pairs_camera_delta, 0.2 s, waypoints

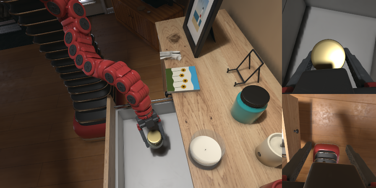R -449 142 445, 15 58 80, -98 16 8, 80. L 62 199 740, 32 86 41, -91 39 -11, 66. Camera 1435, -16 -58 -80

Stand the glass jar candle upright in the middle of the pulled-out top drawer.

R: position x=+0 y=+0 z=+0 rotation rx=+0.0 ry=+0.0 rz=-0.1 | L: position x=+9 y=+36 z=+51 rotation rx=-0.5 ry=+0.1 rz=-0.6 grip=-7
